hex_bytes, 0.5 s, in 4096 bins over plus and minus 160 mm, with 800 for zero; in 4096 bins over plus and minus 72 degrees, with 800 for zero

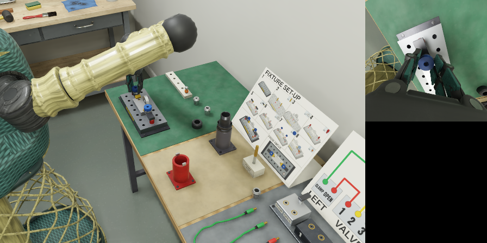R -227 944 1336, 0 100 -1, 98 0 -20, 33. Camera 1894, 0 66 75, 100 0 0

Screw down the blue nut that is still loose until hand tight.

7FE8048008057FFBA4C8B
